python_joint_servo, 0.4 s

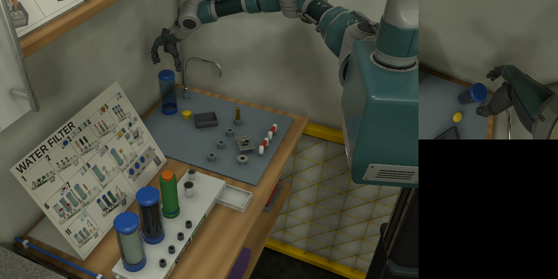R joints 91 69 -112 63 78 -39 35, 597 -584 203, 0 0 -100, 86 -51 0, 81, tips 15 -1 124, 24 94 126, 7 95 126, -10 41 66, -22 39 59. Torso joints 852. Base. Camera 282 708 962, 10 -76 -64, -99 -12 -2
arm.servo_j([1.589, 1.211, -1.948, 1.100, 1.368, -0.680, 0.619])
arm.gripper.move(0.081)
arm.move_thumb(0.015, -0.001, 0.124)
arm.move_index(0.024, 0.094, 0.126)
arm.move_middle(0.007, 0.095, 0.126)
arm.move_ring(-0.010, 0.041, 0.066)
arm.move_little(-0.022, 0.039, 0.059)
torso.move(0.852)
base.move(0.000, 0.000, 0.000)

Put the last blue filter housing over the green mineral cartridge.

arm.servo_j([1.498, 1.169, -1.943, 1.037, 1.396, -0.592, 0.614])
arm.gripper.move(0.065)
arm.move_thumb(0.015, 0.009, 0.124)
arm.move_index(0.024, 0.088, 0.126)
arm.move_middle(0.007, 0.087, 0.126)
arm.move_little(-0.021, 0.039, 0.059)
